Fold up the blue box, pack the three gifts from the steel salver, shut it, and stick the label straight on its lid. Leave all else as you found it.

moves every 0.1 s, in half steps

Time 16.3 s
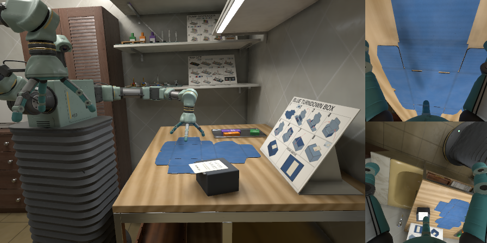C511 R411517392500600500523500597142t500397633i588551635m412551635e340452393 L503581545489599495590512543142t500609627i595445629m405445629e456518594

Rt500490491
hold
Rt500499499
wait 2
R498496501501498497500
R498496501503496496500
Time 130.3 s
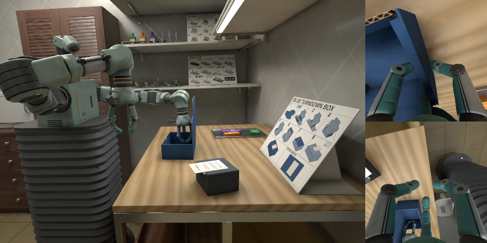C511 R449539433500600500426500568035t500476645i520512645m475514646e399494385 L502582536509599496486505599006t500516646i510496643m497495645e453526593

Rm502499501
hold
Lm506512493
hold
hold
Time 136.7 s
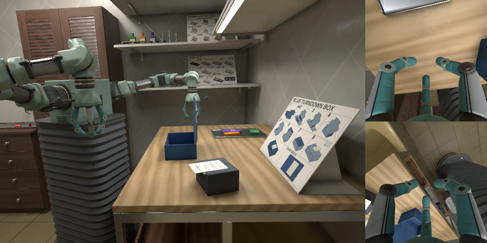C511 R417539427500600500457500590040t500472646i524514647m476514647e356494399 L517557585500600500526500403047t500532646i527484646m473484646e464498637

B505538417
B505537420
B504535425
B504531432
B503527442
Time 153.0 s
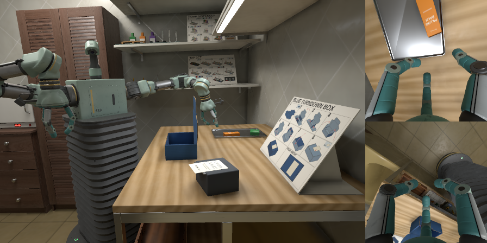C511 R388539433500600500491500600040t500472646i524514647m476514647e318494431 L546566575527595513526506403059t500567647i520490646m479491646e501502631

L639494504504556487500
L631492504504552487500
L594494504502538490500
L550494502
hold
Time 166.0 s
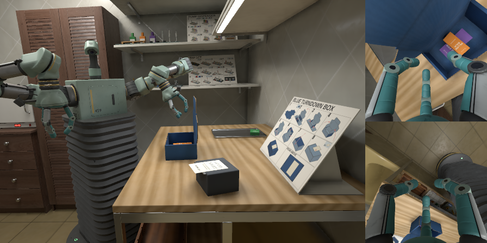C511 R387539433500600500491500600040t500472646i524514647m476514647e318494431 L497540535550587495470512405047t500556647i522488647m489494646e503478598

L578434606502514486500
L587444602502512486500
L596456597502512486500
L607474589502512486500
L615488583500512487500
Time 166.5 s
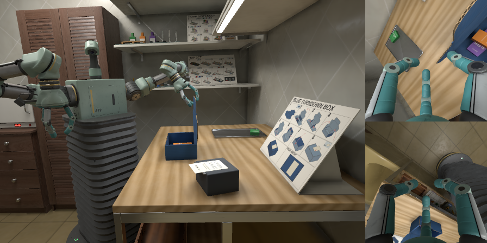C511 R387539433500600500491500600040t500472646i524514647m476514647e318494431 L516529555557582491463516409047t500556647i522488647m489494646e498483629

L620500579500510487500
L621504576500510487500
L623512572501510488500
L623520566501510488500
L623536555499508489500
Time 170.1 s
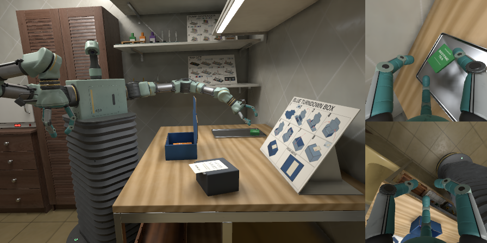C511 R388539433500600500491500600040t500472646i524514647m476514647e318494431 L608565586571567476450524417078t500570649i532482647m470483647e504510628

Lt500509499
Lt500509498m498499500
Lt500510497
Lt500508498
hold
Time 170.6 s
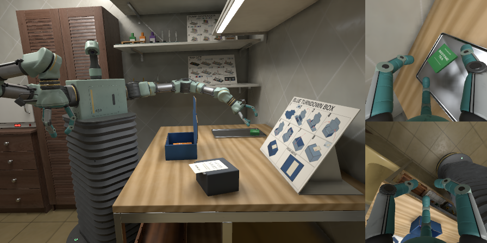C511 R388539433500600500491500600040t500472646i524514647m476514647e318494431 L608565586571567476450524417090t500585646i532482647m468482647e504510628

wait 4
L496494502
hold
hold
hold
L507518501500502500500t500504498
L518538500502504499500
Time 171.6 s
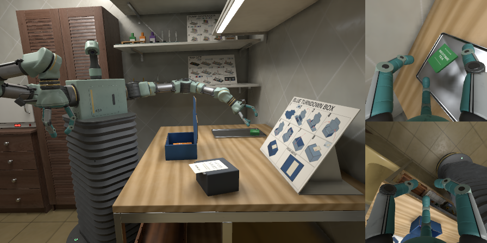C511 R388539433500600500491500600040t500472646i524514647m476514647e318494431 L609566586570567476449524417092t500587645i532482647m468482647e504510628

L525552496
L524550495502504499500
L518540496
L513532496
L511528495
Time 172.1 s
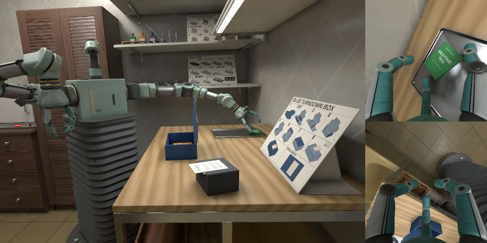C511 R388539433500600500491500600040t500472646i524514647m476514647e318494431 L614576585570567475448524418093t500589644i532482647m468482647e507517619

L509526496
L504520496
hold
L497500499
hold
hold
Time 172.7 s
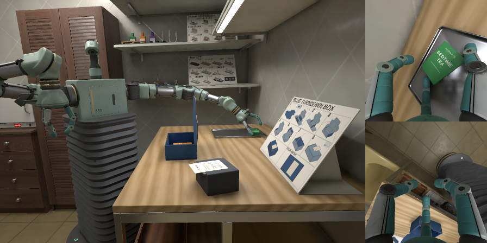C511 R388539433500600500491500600040t500472646i524514647m476514647e318494431 L615579585570567475448524418093t500589644i532482647m468482647e508521615

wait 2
Lt500501499
Lt500496502
Lt500492504
hold
Lt500495502
hold
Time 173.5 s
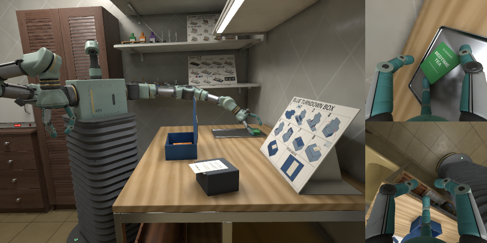C511 R388539433500600500491500600040t500472646i524514647m476514647e318494431 L615579585570567475448524418088t500582648i532482647m468482647e508521615

hold
Lt500498501
Lt500497501
hold
Lt500499500
Lt500499500
Lt500498500
hold
Lt500497501
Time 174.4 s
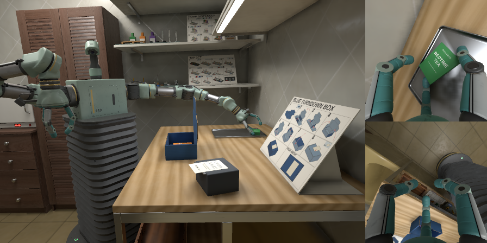C511 R388539433500600500491500600040t500472646i524514647m476514647e318494431 L615579585570567475448524418084t500575649i532482647m467481647e508521615

Lt500496501
hold
hold
Lt500498500
hold
hold
Lm501502500
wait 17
Lt500501499m500501500
Lt500500499
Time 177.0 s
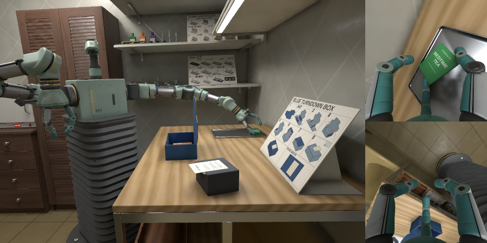C511 R388539433500600500491500600040t500472646i524514647m476514647e318494431 L615579585570567475448524418083t500573649i532482647m467481647e508521615

hold
hold
Lt500501500m500501499
hold
Lt500501499
Lm499500500
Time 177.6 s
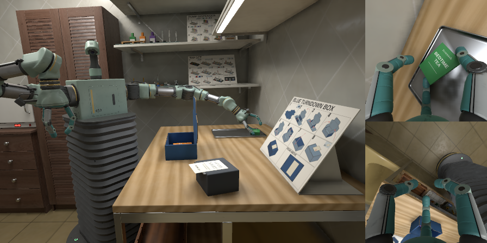C511 R388539433500600500491500600040t500472646i524514647m476514647e318494431 L615579585570567475448524418083t500574648i532482647m467482646e508521615

Lm500500501
hold
hold
hold
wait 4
Lt500505499m496497500
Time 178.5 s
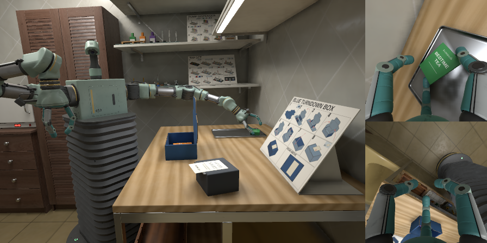C511 R388539433500600500491500600040t500472646i524514647m476514647e318494431 L615579585570567475448524418083t500574647i532482647m467482647e508521615

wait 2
Lm496498500
Lm496498500
Lm496498500
Lm496498500
Lm496497500
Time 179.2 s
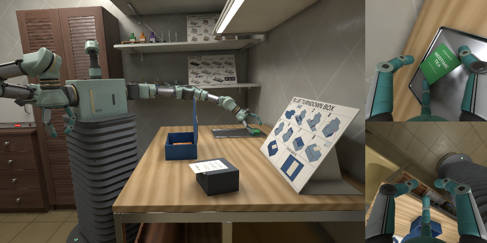C511 R388539433500600500491500600040t500472646i524514647m476514647e318494431 L615579585570567475448524418091t500579646i532482647m462478647e508521615

Lm495497500
Lm495498500
Lm494499500
Lm494500500
Lm493500500
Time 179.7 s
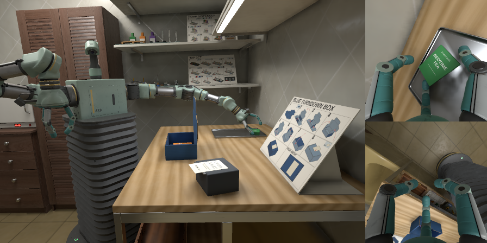C511 R388539433500600500491500600040t500472646i524514647m476514647e318494431 L615579585570567475448525418093t500579646i532482647m460476647e508521615

hold
hold
L496498496504506498500
L498498492507512496500
L498496487509518496500
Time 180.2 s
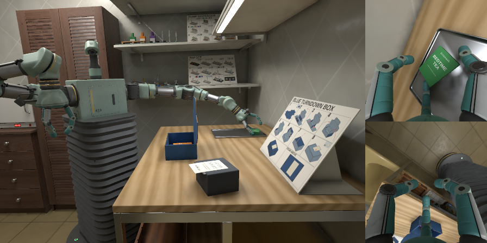C511 R388539433500600500491500600040t500472646i524514647m476514647e318494431 L616579584570567475445527421094t500579646i532482647m457476646e508521615

L500496487509518496500
L499496489507514496500
Lm497501500
Lm497500500
Lt500502499m497500500
Lm496500500
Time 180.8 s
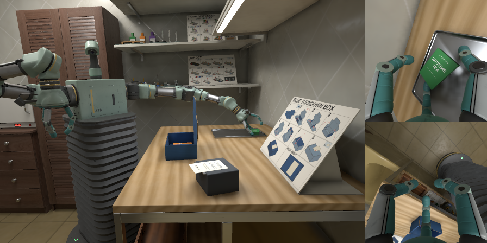C511 R388539433500600500491500600040t500472646i524514647m476514647e318494431 L616579582569567472440531426097t500579646i532482647m454476646e508522613

hold
Lt500492502m495500500
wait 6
Lm495501500
hold
hold
hold
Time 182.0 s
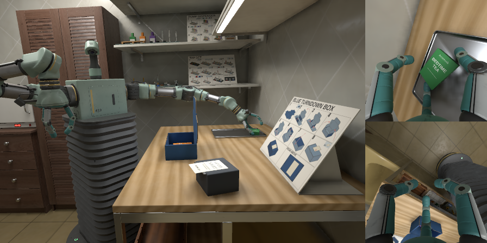C511 R388539433500600500491500600040t500472646i524514647m476514647e318494431 L616579582569567472440532427092t500571648i532482647m453476646e508522613

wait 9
L496494500
L497492499
hold
L496492500m496500500
L496494500m496500500
Lm496500500
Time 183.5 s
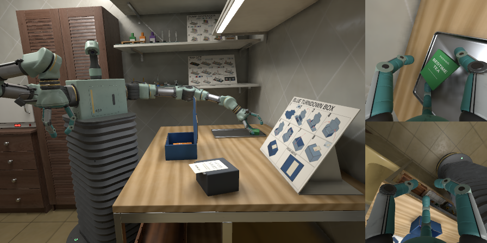C511 R388539433500600500491500600040t500472646i524514647m476514647e318494431 L616578582569567472440532427094t500571648i532482647m449476647e508522613

Lm496500500
Lm496500500
Lm495500500
hold
hold
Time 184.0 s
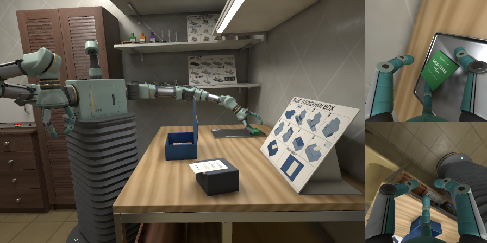C511 R388539433500600500491500600040t500472646i524514647m476514647e318494431 L616578582569567472440532427094t500571648i532482647m448476647e508522613

Lm495501499
hold
Lm507500500
hold
hold
hold
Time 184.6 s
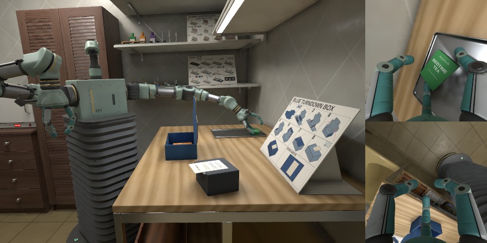C511 R388539433500600500491500600040t500472646i524514647m476514647e318494431 L616578582569567472440531427091t500571648i532482647m454476647e508522613

Lm501500500
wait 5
Lt500492502
hold
Lt500492501
Lt500492501
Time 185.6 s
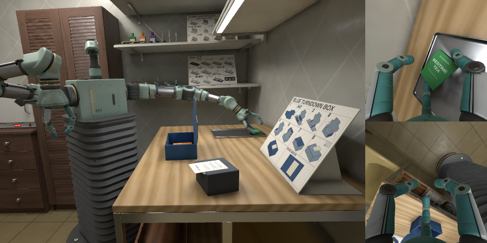C511 R388539433500600500491500600040t500472646i524514647m476514647e318494431 L616578582569567472440531426086t500564650i532482647m454476647e508522613

Lt500492501
Lt500492501
Lt500492500m501500500
Lt500491500m503500500
Lt500491500m504501500
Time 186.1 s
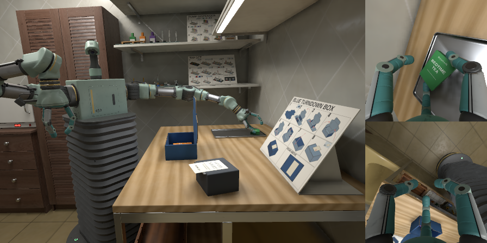C511 R388539433500600500491500600040t500472646i524514647m476514647e318494431 L616578582569567472440531426080t500554650i532482647m454473647e508522613

Lt500491500
Lt500491500m504503500
Lt500491499
Lt500491499
hold
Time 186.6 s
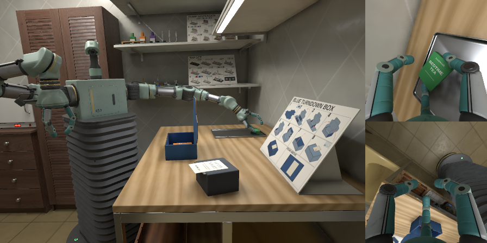C511 R388539433500600500491500600040t500472646i524514647m476514647e318494431 L616578582569567472440531426078t500548650i532482647m453469647e508522613

L496478500
L494448501
L483420497
L461408493500498500500
L434410488
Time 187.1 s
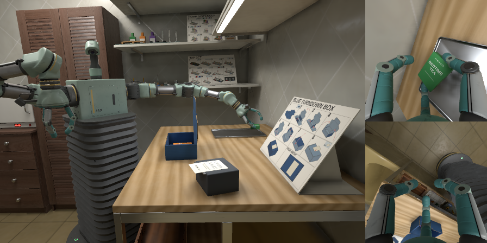C511 R388539433500600500491500600040t500472646i524514647m476514647e318494431 L615569582569567472440531426078t500547650i532482647m453469646e507515618

L406416482500496500500
L388420478500496500500
L379420473500494500500
L377420472
L377420472500494500500
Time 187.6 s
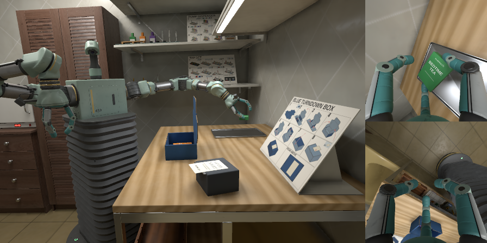C511 R388539433500600500491500600040t500472646i524514647m476514647e318494431 L594553578570567475442532425078t500547650i532482647m453469646e499506638

L377420472
L377420472500496500500
L377420472500496500500
L377420472500494500500
L376422471501494502500
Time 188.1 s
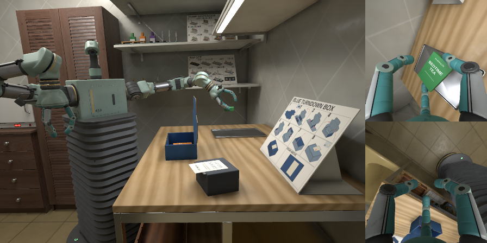C511 R388539433500600500491500600040t500472646i524514647m476514647e318494431 L569537572571566477445532423078t500547650i532482647m453469646e493507647

L375424469501492502500
L375428464501492502500
L373430461501492502500e512444470
L374434458501492502500
L371436457501490502500
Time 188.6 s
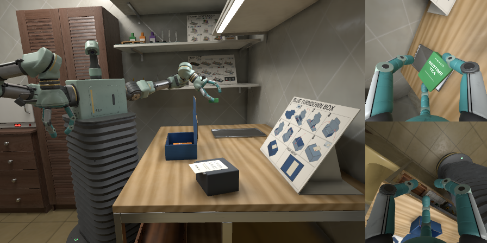C511 R388539433500600500491500600040t500472646i524514647m476514647e318494431 L544523565572566480450531419078t500547650i532482647m453469646e494500645

L371440457501488502500
L370448451501486502500
L369458447501484502500
L368466443501482502500
L368472441501482502500
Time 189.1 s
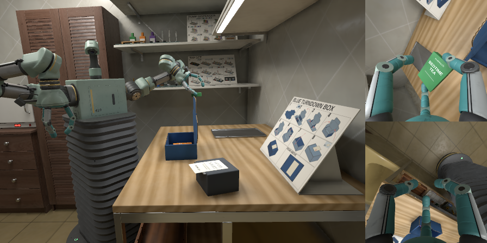C511 R388539433500600500491500600040t500472646i524514647m476514647e318494431 L519513555574566488458531415078t500547650i532482647m453469646e496480629

L370480437501482502500e484378356
L384498433501484502500e479398347
L420536426500488500500e491438348
L457574419e505482354
L485602416
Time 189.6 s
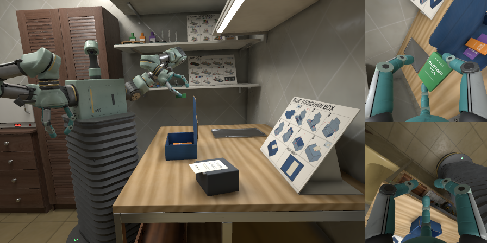C511 R387539433500600500491500600040t500472646i524514647m476514647e318494431 L498515541575566496467532411078t500547650i532482647m453469646e494461599

L497612414
L498614416
L498612416e510552372
L496612417500500500500
L498612416
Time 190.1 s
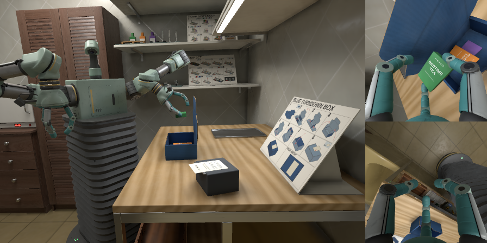C511 R388539433500600500491500600040t500472646i524514647m476514647e318494431 L498539523574567496467532411078t500547650i532482647m453469646e497470572

L497614419
L498610429498500501500
L499602453e496568428
L500590478e497556450
L500570496
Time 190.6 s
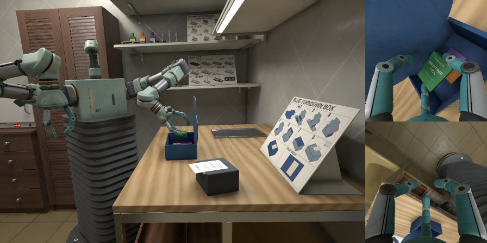C511 R387539432500600500491500600040t500472646i524514647m476514647e318494431 L497561510574567497468532411078t500547650i532482647m453469646e496484554

L499548503
L499524503
L499510503
hold
hold
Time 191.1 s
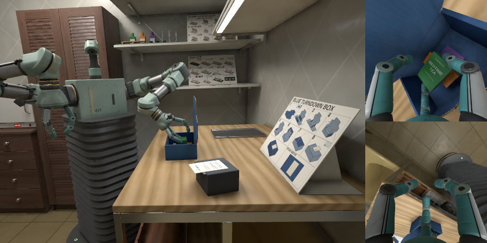C511 R387539433500600500491500600040t500472646i524514647m476514647e318494431 L497568509574567496467531411078t500547650i532482647m453469646e496489551

hold
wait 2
L503498505
hold
L504498507
hold
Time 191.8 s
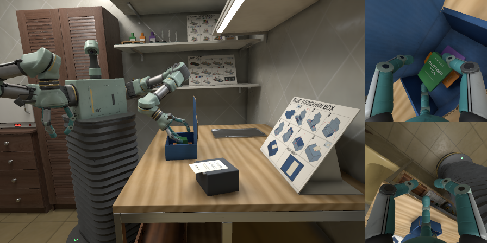C511 R387539433500600500491500600040t500472646i524514647m476514647e318494431 L498568510574567496467531411078t500547650i532482647m453469646e496489552

hold
hold
Lt500506500m500500501
Lt500507500m500500501
Lt500507500m501500500
Lt500507500
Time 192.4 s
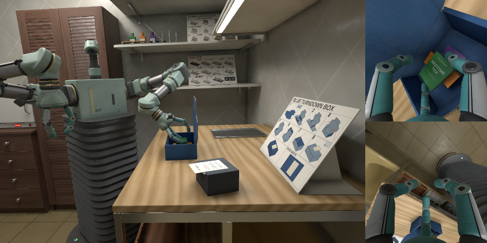C511 R387539433500600500491500600040t500472646i524514647m476514647e318494431 L498568510574567496467531411082t500553650i532482647m453469647e496489552

Lt500507499m500500499
Lt500507499
Lt500507499
Lt500507499
Lt500507499
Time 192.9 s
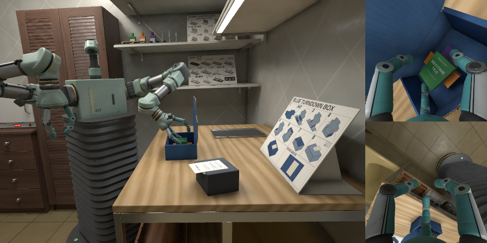C511 R387539433500600500491500600040t500472646i524514647m476514647e318494431 L498568510574567496467531411089t500564649i532482647m453469646e496489552

Lt500507499
Lt500507498
Lt500507498
Lt500505499
hold
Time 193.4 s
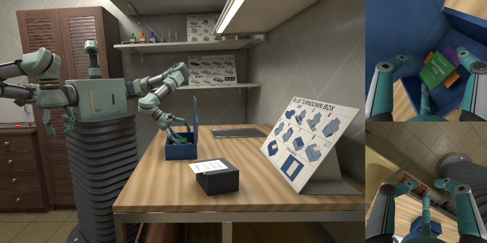C511 R387539433500600500491500600040t500472646i524514647m476514647e318494431 L498568510574567496467531411097t500575647i532482647m453469646e496489552

L499486503t500502500
L500466504
L493444508498492505500
L482432513499478516500
L470438520496458529500
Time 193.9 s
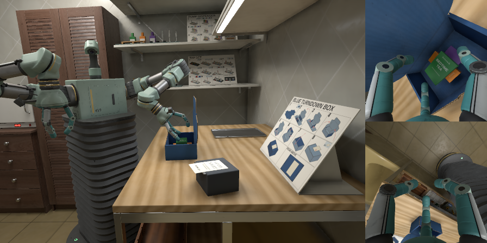C511 R387539433500600500491500600040t500472646i524514647m476514647e318494431 L496560511571570500472530409098t500576647i532482647m453469646e496484554

L457460526494442541500
L451480531490432547500
L446492536485426550500
L445496538479424548500
L445496541474424547500
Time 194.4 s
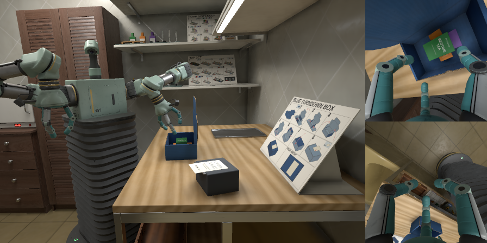C511 R387539433500600500491500600040t500472646i524514647m476514647e318494431 L485557518539590520511517402098t500576647i532482647m453469646e500487561

L444496544470426544500
L445496543466426539500
L445496546462426537500e537592587
L444498544458424532500e531602589
L454498538464436527500e521588579
